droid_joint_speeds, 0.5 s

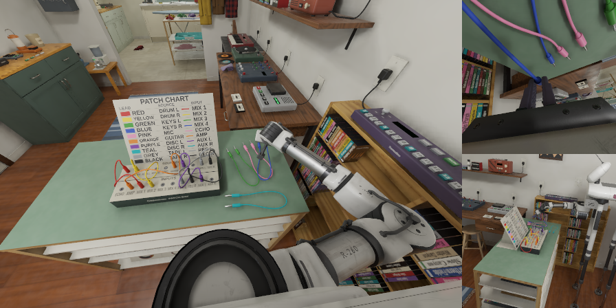R joints 86 84 -92 117 49 -68 -119, 764 -251 843, 61 -25 -75, 38 92 1, 13. Torso joints 568. Base. Camera 248 -10 1357, 66 -8 -75, -12 -99 0

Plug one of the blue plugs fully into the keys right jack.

[-0.25, 0.26, 0.45, -0.16, 0.97, -0.92, 0.59, 1.00, 0.001, 0.000, 0.000, 0.000]
